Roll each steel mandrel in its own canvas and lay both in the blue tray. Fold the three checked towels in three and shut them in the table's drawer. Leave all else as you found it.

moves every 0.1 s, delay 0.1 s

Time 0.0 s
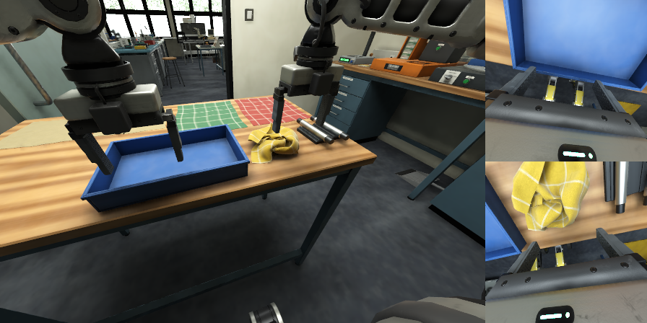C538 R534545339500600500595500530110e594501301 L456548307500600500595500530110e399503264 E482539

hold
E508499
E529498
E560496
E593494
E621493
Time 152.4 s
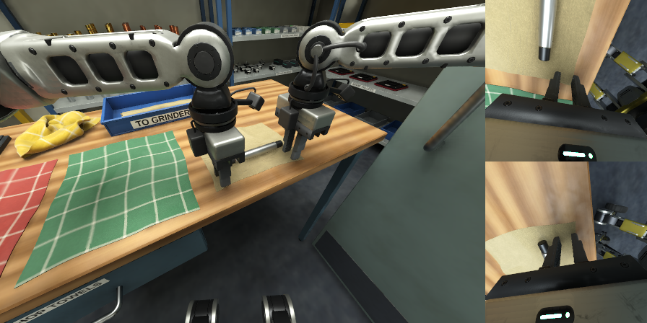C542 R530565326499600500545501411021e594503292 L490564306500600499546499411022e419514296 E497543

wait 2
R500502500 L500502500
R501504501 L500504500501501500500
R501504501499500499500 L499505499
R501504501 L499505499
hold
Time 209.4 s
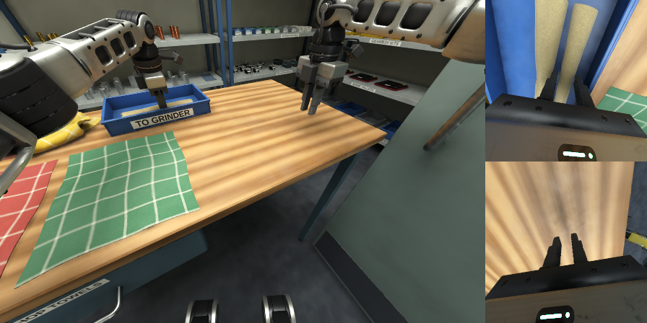C542 R548554361500600500545500411021e583505298 L434560377492599513550515415033e427519300 E497543

L502482498502500502500
L501483497502500502500
L501485496
L501487491
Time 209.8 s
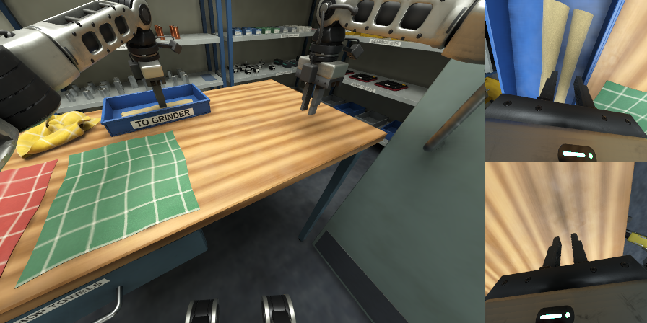C542 R548554361500600500545500411021e583505298 L435553377490598516550519415033e426516299 E497543

L501489485499502499500
L499489477498503499500
L498489470497504499497
L497490464496504498500e468496485
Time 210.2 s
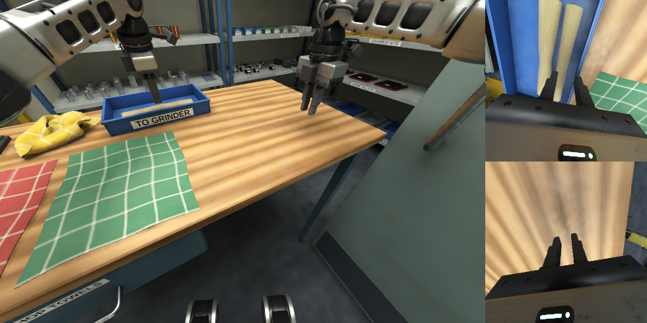C542 R548554361500600500545500411021e583505298 L435547369491598515548518414033e415515295 E497543

L496491462496505498500
L496492464496505498500
L497493468496504499500e478494483
L498495476496503499500e485490486
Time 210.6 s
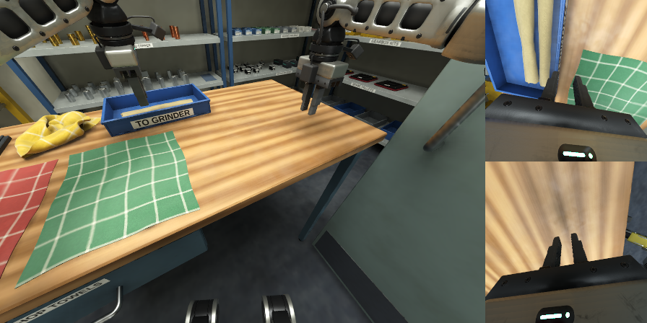C542 R548554361500600500545500411021e583505298 L434544355494599511542513410030e405514289 E497543

L499497484497502499500e490492489
L499500492e495498495
hold
L500500500
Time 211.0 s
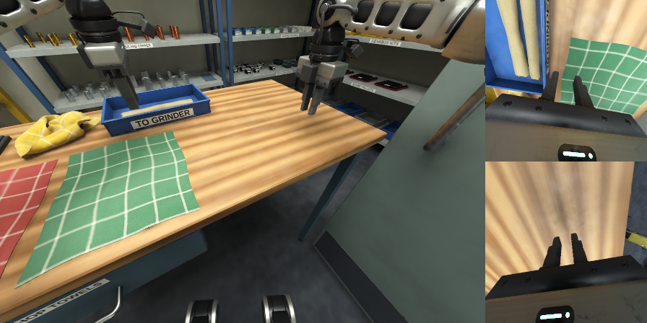C542 R548554361500600500545500411021e583505298 L433542347495600508540509409030e400511285 E497543

hold
hold
B494500500
B483500500
B471500500
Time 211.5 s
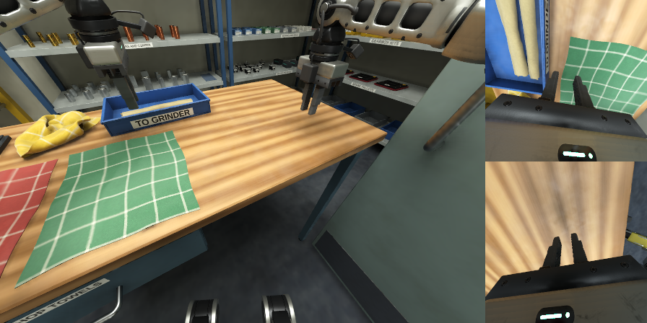C542 R548554361500600500545500411021e583505298 L433542347496600508540509409030e400511285 E497543

B460500500
B450500500
B443500500
B438500500
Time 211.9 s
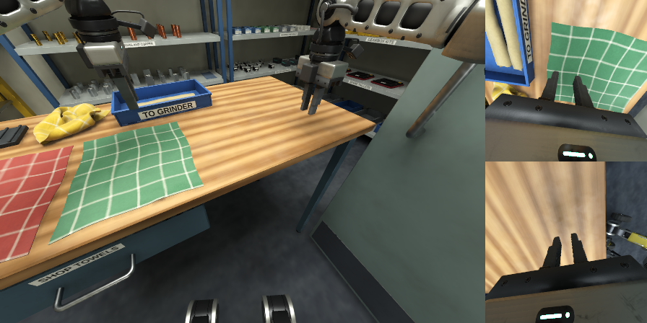C542 R548554361500600500545500411021e583505298 L433542347496600508540509409030e400511285 E497543

B435500500
B434500501
B436500501
B440500500
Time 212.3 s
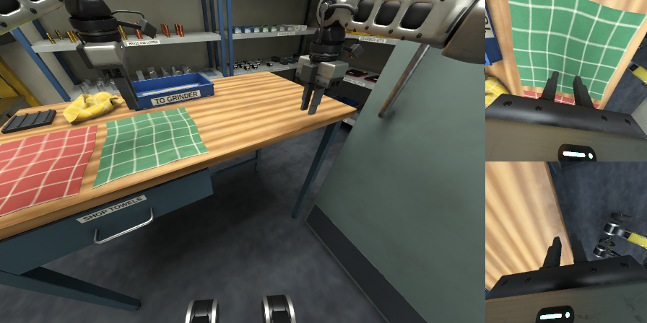C542 R548553361500600500545500411021e583505299 L433542347496600508540509409030e400511285 E497543

B447500500
B455500500
B465500500
B476500500
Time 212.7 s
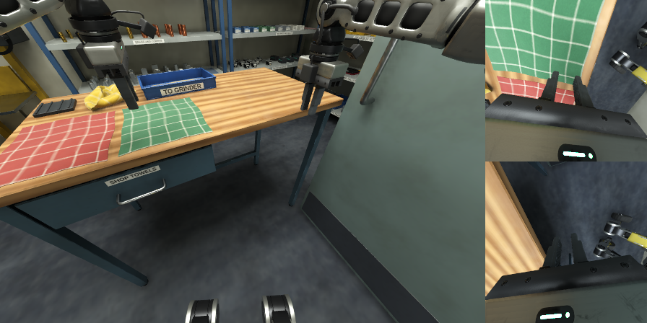C542 R548553361500600500545500411021e583505299 L433542347496600508540509409030e400511285 E497543

B488500500
B497500503
B501500510
B501500521
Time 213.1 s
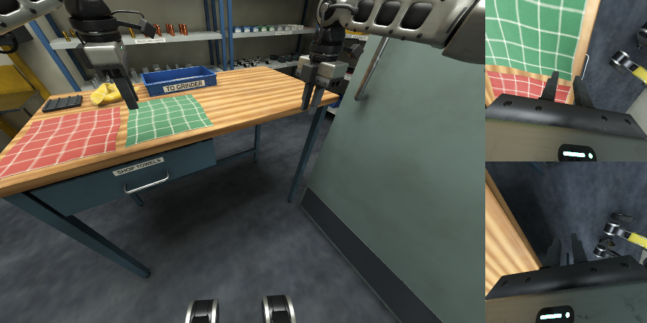C542 R548553361500600500545500411021e583505299 L433542347495600508540509409030e399511284 E497543

R499500500 B500500532
L499500499 B499500542
R499500500 B499500551
B499500559
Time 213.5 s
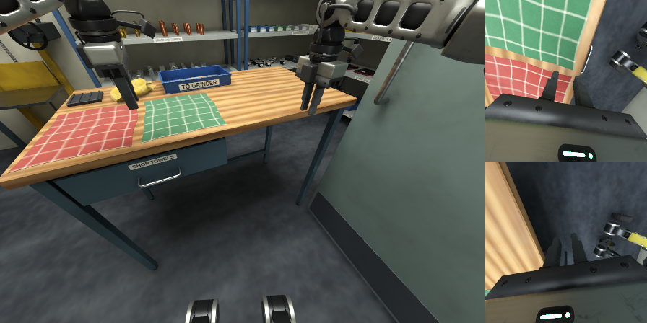C542 R548554361500600500545500411021e581505300 L433542347495600508540509409030e398511283 E497543

R499500500 L499500500 B500500566
B500500571
R499500500 B500500575
B500500578
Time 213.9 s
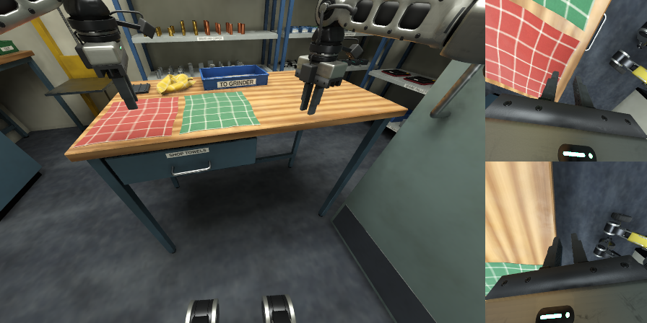C542 R547554361500600500545500411021e583505299 L433542347496600508540509409030e400511285 E497543

B500500580
B500500580
B500500579
B500500575
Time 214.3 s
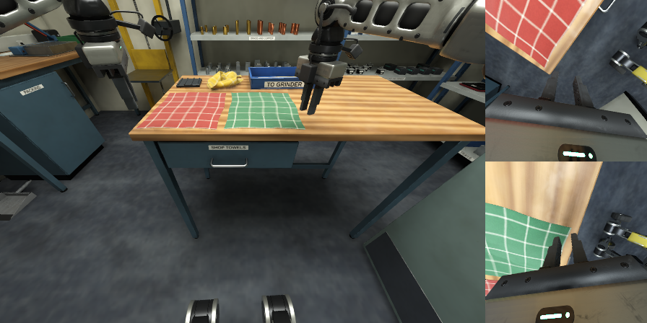C542 R547554361500600500545500411021e581505301 L433542347496600508540509409030e398511282 E497543

B500500571
B500500565
B500500558
B500500550
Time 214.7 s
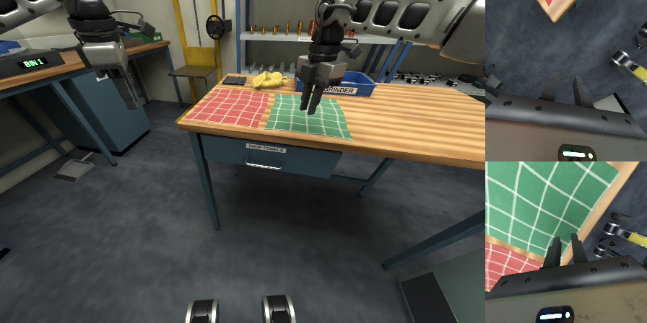C542 R547553361500600500545500411021e583505299 L433542347496600508540509409030e400511285 E497543

R501500500 B500500541
L501500500 B500500531
B500500520
R501500500 B500500510
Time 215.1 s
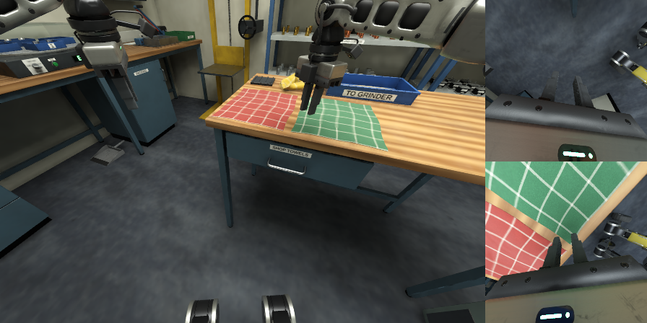C542 R548553361500600500545500411021e583505299 L433542347496600508540509409030e400511285 E497543

R502500500 L501500501
hold
hold
hold
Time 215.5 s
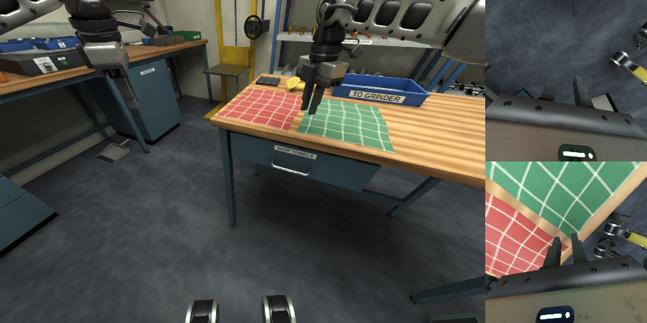C542 R548553361500600500545500411021e583505298 L433542347496600508540509409030e400511285 E497543

hold
B504500497
B513500490
B524500480
R501501501 L501501502 B536499470
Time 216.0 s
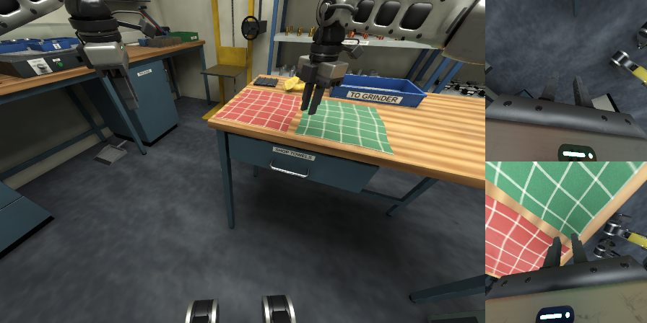C542 R548553361500600500545500411021e583505298 L433542347496600508540509409030e400511283 E497543

B546498462
B554498456
R501501501 B560497451
B564497447
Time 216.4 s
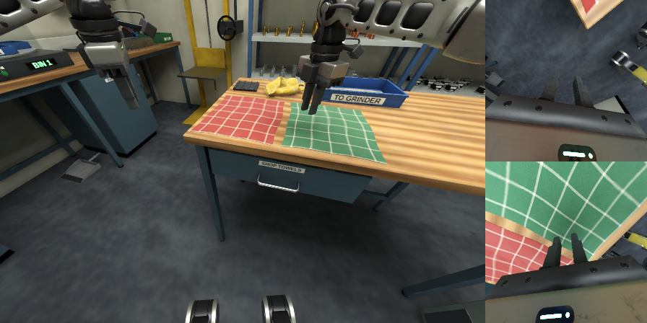C542 R548553361500600500545500411021e583505297 L433542347496600508540509409030e399511280 E497543

R501501500 L501500501 B565497446
B565497446
B563497448
B559497451
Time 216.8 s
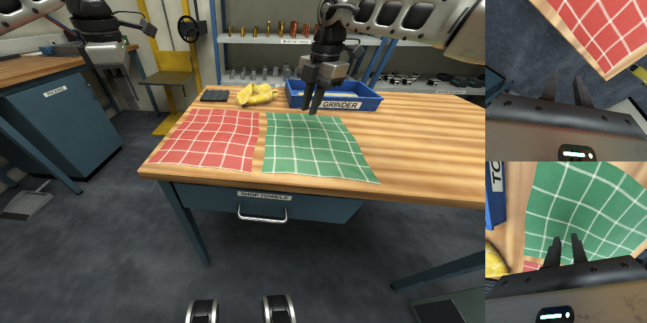C542 R548553361500600500545500411021e583505296 L433542348496600508540509409030e399511280 E497543

B552497456
B544498463
B534499472
R499499500 B523500481
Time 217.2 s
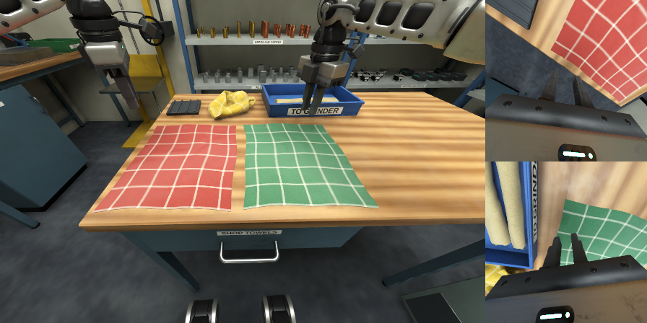C542 R548554361500600500545500411021e584505298 L433542347495600507540509409030e400511285 E497543

L499499498 B511500490
R499499499
hold
hold
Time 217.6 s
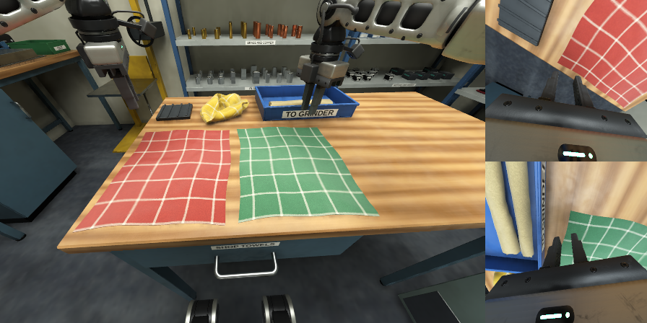C542 R548553361500600500545500411021e584505299 L433542347495600508540509409030e400511285 E497543

hold
hold
L501500500
R500500500500501500500 L504501500
R501501499500502500500 L510502501499502500500
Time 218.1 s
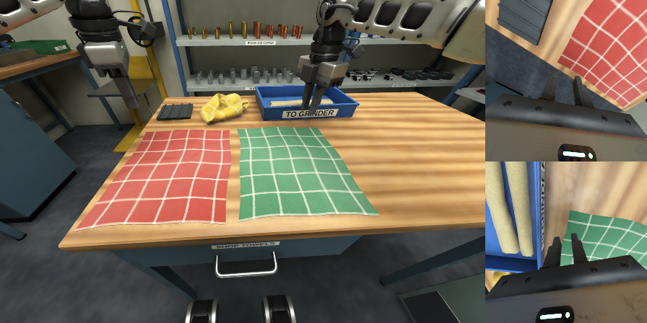C542 R548553361500600500545500411021e584505298 L433542347496600508540509409030e400511285 E497543

R502501498500503500500 L518503502499503500500
R503501498500504500500 L526503502499504500497
R503501498500506500500 L533505503499505499500
R504502498500507500503 L538506503498505499500
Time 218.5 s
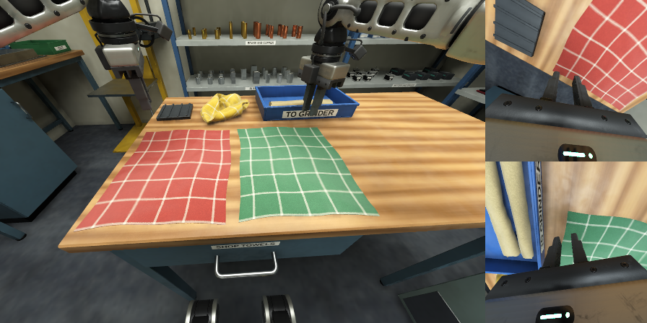C542 R549554360500600500540500408021e585505298 L442543348496600507535508407027e404511288 E497543

R505502497500508500500 L543508504498506499500
R505502496500508500500 L547508504498507499500e531498515
R505503496500508500500 L549509504498507499500
R505503497500509500500 L549509504498507499500
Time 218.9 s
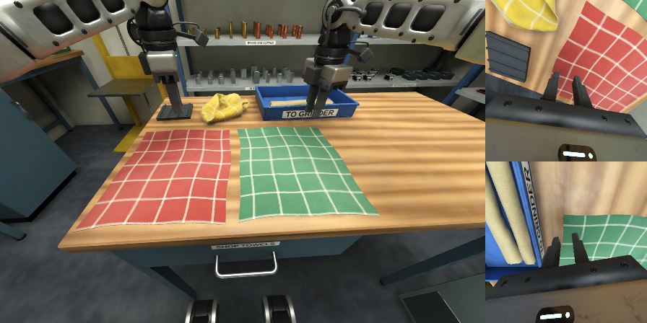C542 R551555358500600500528500404024e588505297 L464547350498600503525504403027e419511296 E497543

R505503497500509500500 L547510505498507499500
R505504497500508500500 L545511505499507499500
R504504497500507500500 L542511504499507499500
R504504497500506500500 L538511503499506499497
